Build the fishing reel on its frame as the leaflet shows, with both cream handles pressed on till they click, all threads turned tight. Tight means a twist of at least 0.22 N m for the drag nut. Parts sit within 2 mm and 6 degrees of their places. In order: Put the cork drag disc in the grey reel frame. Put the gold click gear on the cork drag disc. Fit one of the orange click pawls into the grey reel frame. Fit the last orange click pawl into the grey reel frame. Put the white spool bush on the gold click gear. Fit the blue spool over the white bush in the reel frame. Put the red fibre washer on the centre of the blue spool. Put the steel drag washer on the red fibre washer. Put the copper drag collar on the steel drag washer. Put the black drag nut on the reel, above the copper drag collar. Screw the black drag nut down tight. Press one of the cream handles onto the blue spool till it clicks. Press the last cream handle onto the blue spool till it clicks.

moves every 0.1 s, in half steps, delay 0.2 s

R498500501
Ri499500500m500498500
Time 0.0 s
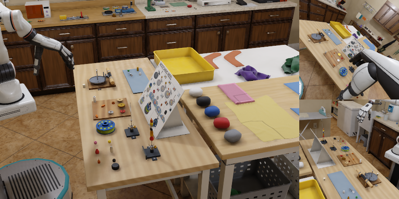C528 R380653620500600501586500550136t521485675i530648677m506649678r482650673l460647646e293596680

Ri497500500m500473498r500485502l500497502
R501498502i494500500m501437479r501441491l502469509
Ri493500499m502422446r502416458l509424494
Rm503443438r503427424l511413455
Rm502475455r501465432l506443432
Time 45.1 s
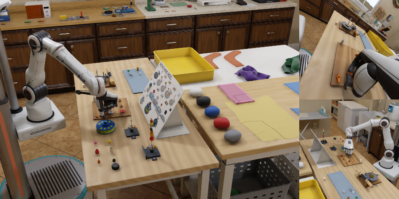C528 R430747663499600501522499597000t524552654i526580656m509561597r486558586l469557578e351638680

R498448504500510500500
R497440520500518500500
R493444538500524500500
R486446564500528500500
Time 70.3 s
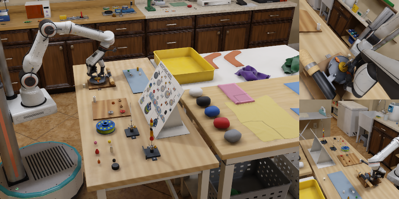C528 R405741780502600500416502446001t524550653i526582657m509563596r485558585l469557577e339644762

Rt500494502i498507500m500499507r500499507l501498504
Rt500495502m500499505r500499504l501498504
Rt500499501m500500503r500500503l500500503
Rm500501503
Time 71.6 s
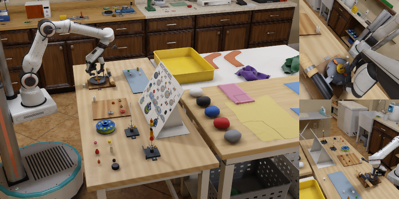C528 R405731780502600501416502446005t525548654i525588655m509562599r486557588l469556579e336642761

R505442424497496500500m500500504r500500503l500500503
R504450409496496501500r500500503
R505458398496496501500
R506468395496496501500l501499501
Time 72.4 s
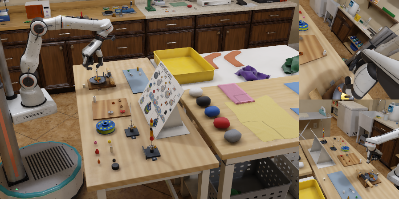C528 R407711745503600499419502441013t525542655i525591656m509561605r486557594l470555584e328637749

R506524392494496499500
R504536396496496498500
R503546402497496500500
R503552408494496499500
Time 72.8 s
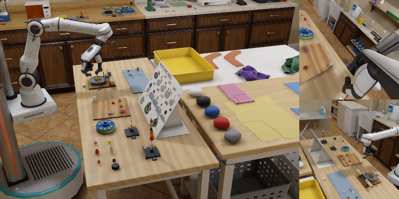C528 R409715723503600498421501439013t525542655i525591656m509561605r486557594l470555584e328637745

R503552425494496499500
R502550443496496498500
R501542469
R499532486
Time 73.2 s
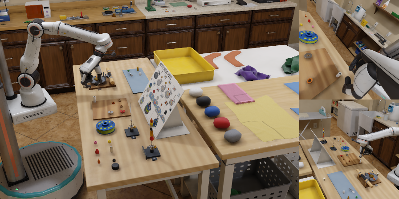C528 R410726705503600496423500436013t525542655i525591656m509561605r486557594l470555584e331638741

R498522497
R499516498497498500500
R500510500
hold
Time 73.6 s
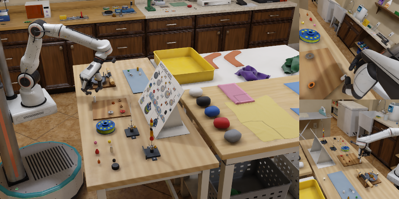C528 R410733702503600495423500436013t525542655i525591656m509562605r486557594l470555584e332639741

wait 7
R498500501
hold
hold
hold
R497514500
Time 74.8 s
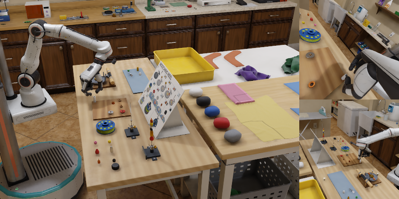C528 R410734702503600495424499435013t525542655i525591656m509562605r486557594l470555584e332639741

R497530500502500499500
R500532500
R500522500
R498516501
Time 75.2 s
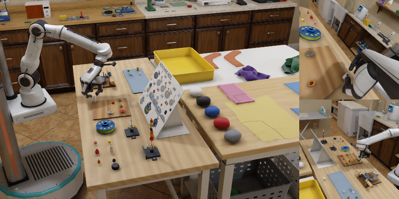C528 R410739702504600495424500435013t525542655i525591656m509562605r486557594l470555584e334639741

R497510500
R497504500
hold
R500498500
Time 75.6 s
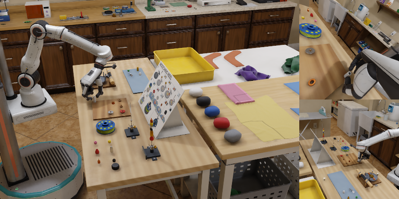C528 R410742702504600495424500435013t525542655i525591656m509562605r486557594l470555584e334640741

Rt500503500i500498500
Rt500505499i500495500
Rt500505500
Ri500495500
Rt500502500i501495500
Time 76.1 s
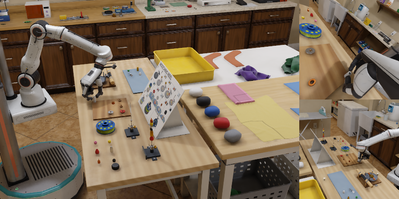C528 R410742702504600495424500435007t525546654i525587656m509561605r486557594l470555584e334640741

Rt500502500i501495500
Rt500503500i501495500
Rt500499500i500499500
Rt500501499i500498499m500500499r500500498l500500499
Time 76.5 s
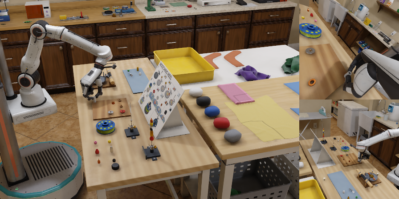C528 R410742702504600495424500435003t525548655i526582657m509562605r486557594l470555584e334640741

Rt500503498i500497498m500499495r500500496l501500496
Rt500504498r500500496
Rt500505498i500496498m500500495r500500496l501501496
Ri501496498m500500495r500500496l501501496
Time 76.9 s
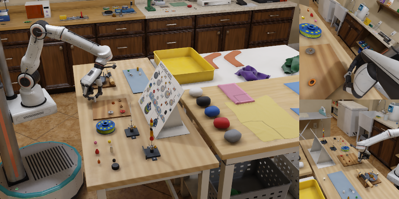C528 R410742702504600495424500435002t525548654i526582656m509561601r486557590l470555581e334640741

Rr500500496
Rm500500496r500501496l500501497
Rm500500496r500501496l500501497
R498490501
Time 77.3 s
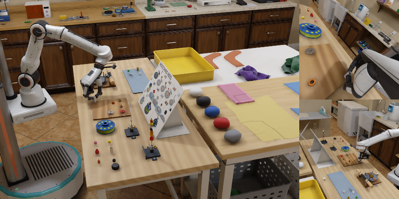C528 R410742702504600495424500435001t525549654i526582656m509561596r486557586l470557577e334640741

R498478501m500500496r499501496l500501497
R498460504500496500500
R498450514500490500500m500501497r499502497l500501498
R495446539500486500500
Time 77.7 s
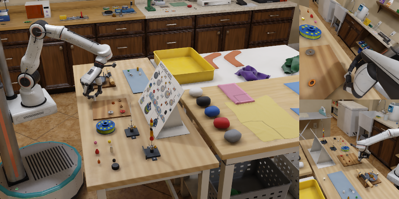C528 R410737702504600496425500434001t525549654i526582656m509561591r486558581l469558574e332639741

R494452565500484500500m500502499r500502499l500501499
R496458584500482500500
R496460594500480500500m500502499r500502499
R495460599500478500500
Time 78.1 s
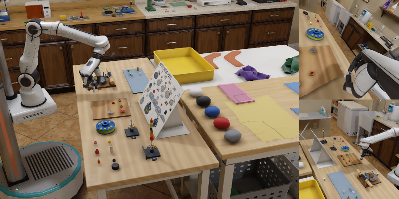C528 R409727715505600496433500426002t525549654i526582656m509563590r486560580l469559572e325636745

R495462599501478502500
R495462599501480502500
R495462596501480502500
R495460599503480500500
